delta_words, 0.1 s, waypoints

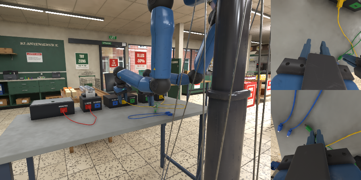R 114 265 1044, 11 99 -8, -83 13 54, 9. L -90 224 1004, 4 91 41, 85 -26 47, 32. Base. Camera 320, 0 15 99, 100 1 0

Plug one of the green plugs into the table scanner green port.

R right 8 up 2 away 17 tipnear 3 cw 12 tipright 4 close 9 L right 14 away 9 tipaway 0 B500500500
